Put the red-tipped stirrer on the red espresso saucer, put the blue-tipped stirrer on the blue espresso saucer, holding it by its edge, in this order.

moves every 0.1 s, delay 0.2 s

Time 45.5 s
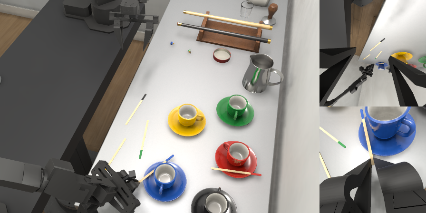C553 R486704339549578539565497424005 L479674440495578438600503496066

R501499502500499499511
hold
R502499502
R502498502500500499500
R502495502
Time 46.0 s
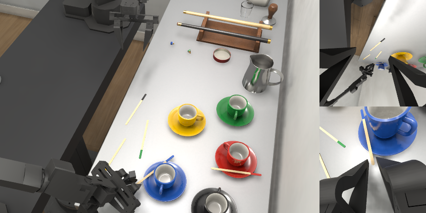C553 R486705339548578539566497425016 L479674440495578438600503496066

R503485501500500498500
R503474500501501497500
R503460498
R501449496501500494503
R492443492501500495500
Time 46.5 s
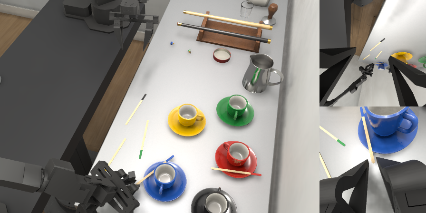C553 R486704339547579539565499424016 L479674440495578438600503496066

R482442488500500496539
R473446485
R467454483499500498517
R470465484
R476475486
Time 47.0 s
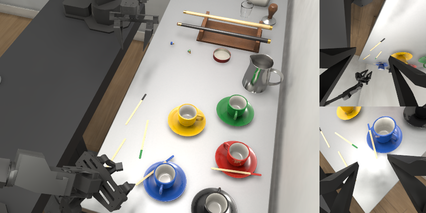C553 R479686336549578540565498424066 L479674440495578438600503496066

R485484490
R492489494
hold
hold
hold
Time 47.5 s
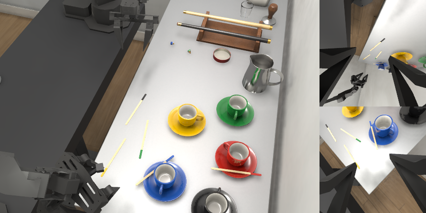C553 R471680332548578539565497424066 L479674440495578438600503496066

hold
hold
hold
hold
hold
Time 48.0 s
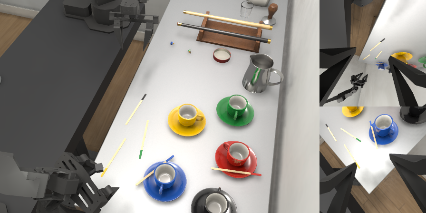C553 R471680332548578539565497424066 L479674440495578438600503496066

hold
hold
hold
hold
hold
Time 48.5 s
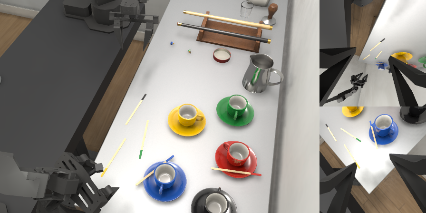C553 R471680332548578539565497424066 L479674440495578438600503496066

done
